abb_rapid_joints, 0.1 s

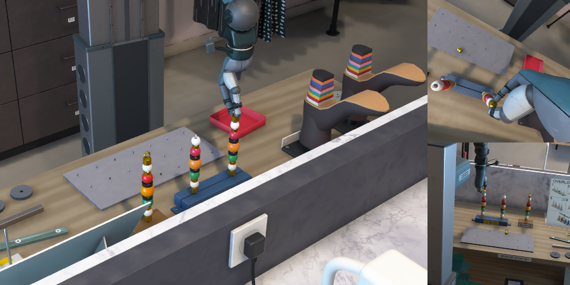R joints 0 65 85 31 -169, 625 -22 201, 59 -12 -80, -78 16 -60, 5, tips 15 32 124, 16 61 125, 7 44 69. Torso joints 936. Base. Camera 1838 -828 1048, -72 44 -54, 50 86 4
MoveAbsJ [0.0,64.9,84.6,30.7,-168.7], vmax, fine, tool0;
g_MoveTo 5.5;
Set_thumb [15.0,31.8,124.1];
Set_index [15.6,60.6,124.6];
Set_middle [6.7,44.0,68.9];
Set_torso [936.4];
Set_base [0.0,0.0,0.0];

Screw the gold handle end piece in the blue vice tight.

MoveAbsJ [-0.4,65.1,84.0,31.0,-162.5], vmax, fine, tool0;
g_MoveTo 0.0;
Set_thumb [16.0,39.8,122.1];
Set_index [16.6,55.1,123.6];
Set_middle [6.7,44.0,65.9];
Set_base [-0.1,0.0,0.0];
